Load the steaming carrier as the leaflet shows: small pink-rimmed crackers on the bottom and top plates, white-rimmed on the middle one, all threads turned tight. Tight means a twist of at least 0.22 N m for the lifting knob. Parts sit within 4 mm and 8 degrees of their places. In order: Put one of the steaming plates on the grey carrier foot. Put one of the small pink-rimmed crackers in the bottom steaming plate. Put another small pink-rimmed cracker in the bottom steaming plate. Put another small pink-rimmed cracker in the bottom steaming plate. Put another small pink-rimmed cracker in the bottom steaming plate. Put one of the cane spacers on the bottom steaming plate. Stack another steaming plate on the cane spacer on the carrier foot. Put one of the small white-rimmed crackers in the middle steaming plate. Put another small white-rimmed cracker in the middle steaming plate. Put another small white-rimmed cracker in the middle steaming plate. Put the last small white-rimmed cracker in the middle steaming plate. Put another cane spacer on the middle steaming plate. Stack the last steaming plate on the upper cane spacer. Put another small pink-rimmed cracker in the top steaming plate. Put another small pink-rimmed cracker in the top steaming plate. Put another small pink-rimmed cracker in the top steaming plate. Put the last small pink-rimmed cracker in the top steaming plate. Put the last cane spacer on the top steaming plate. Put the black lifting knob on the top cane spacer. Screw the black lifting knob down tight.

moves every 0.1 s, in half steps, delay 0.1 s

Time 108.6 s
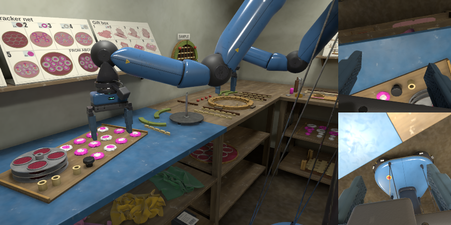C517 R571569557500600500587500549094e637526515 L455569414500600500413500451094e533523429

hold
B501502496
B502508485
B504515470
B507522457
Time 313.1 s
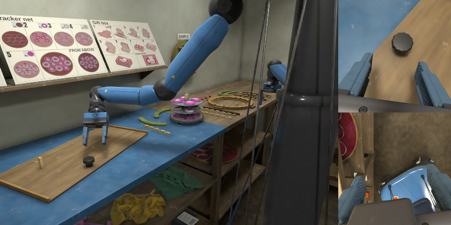C517 R647598590500600501591500458094e651555512 L421602462509573432401501489064e492547481

L492498469502492502500
L497498492
hold
hold
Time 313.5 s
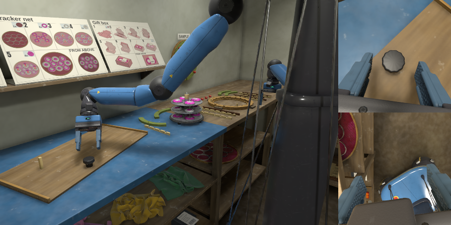C517 R647598590500600501591500458094e651555512 L419601457511574434401500484064e490546479

L503520484
L506540470500500500493
L506544470
L503536480
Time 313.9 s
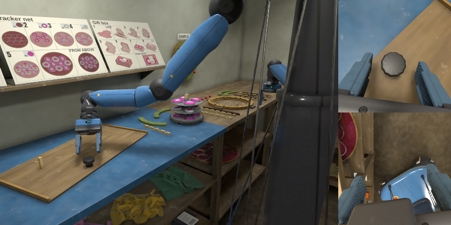C517 R647598591500600500591500458094e651555512 L420607453511574434401500484064e490547478

L503520490
L502506498500502500493
L500500500
L500500500500500500493
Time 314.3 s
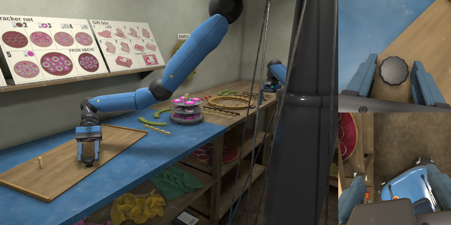C517 R647598591500600500591500458094e651555512 L420611451511574434401500484051e490547477

hold
L500498500502500500493
L500498500
L502496500500500500493
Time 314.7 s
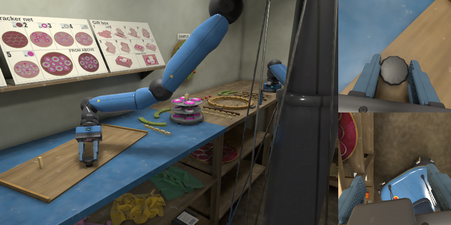C517 R647598590500600501591500458094e651555512 L420611451511574434401500484041e490547477

L504478506500496502500
L505462516504492506493
L509472541509486513500
L516490563513478517500
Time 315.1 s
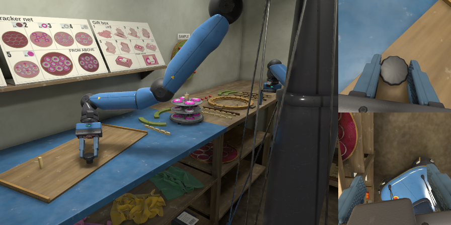C517 R647598590500600501591500458094e651555512 L421606454511576436402497480040e493549478

L517498573515472519500
L515500575517472519500
L513502577517472519500
L515500577517470517500
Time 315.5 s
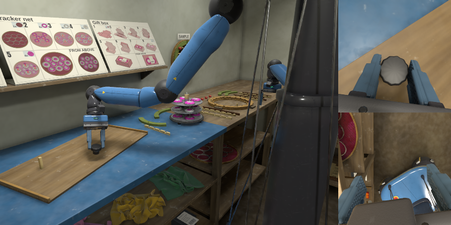C517 R647598591500600500591500458094e651555512 L425605470511585448409487460040e496550481

L515498577517470517500
L515496581517472515500
L517494583519470513500
L517492583519470513500
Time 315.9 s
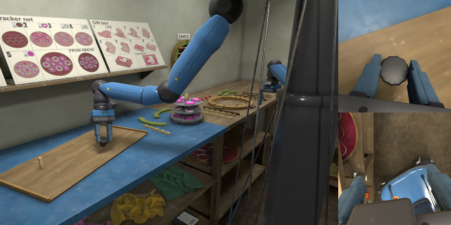C517 R647598590500600501591500458094e651555512 L428605485510591459421483442040e498551484

L519490583519470513500
L521486583519468511500
L523484586519468509500
L527482588520470507500
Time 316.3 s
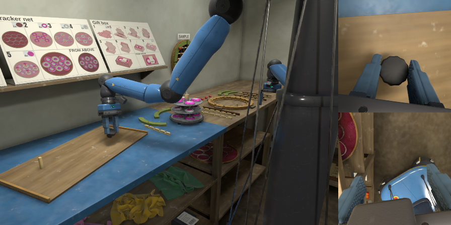C517 R647598590500600500591500458094e651555512 L433602506508597477441486420040e501552488

L529480588520468505500
L531478588520468503500
L535474588520468503500
L537472588520468501500
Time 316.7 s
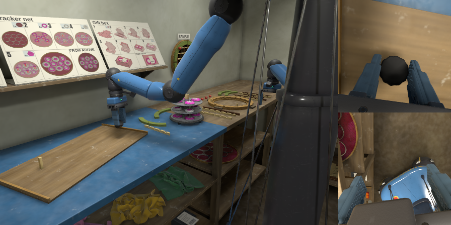C517 R647598591500600500591500458094e651555512 L439598526508599493462497407040e504552492

L541470587520468497500
L545466587520468495500
L549466585520468493500
L553464585521470491500
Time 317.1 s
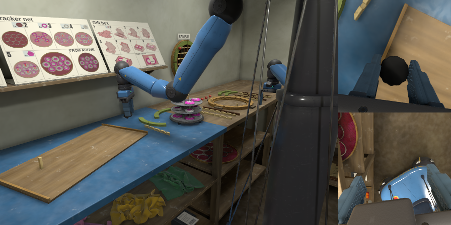C517 R647598591500600500591500458094e651555512 L449591545509599510486511402040e507553496

L559464584519470489500
L563462580519470487500
L565462576517470485500
L569462575517470483500
